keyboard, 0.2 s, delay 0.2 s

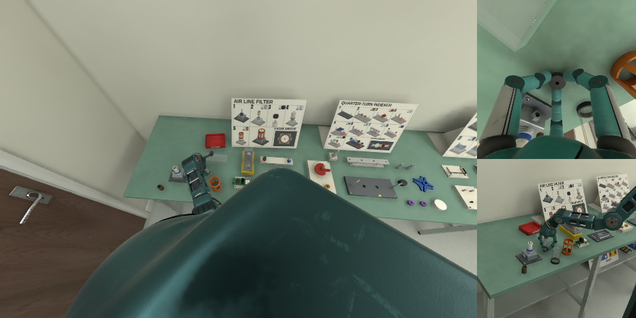R -218 851 400, 0 100 0, 13 0 -99, 24, tips 0 -19 152, 18 11 152, -19 11 152. Base. Camera 1718, 0 87 50, 100 0 0

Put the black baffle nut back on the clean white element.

> r42 x15
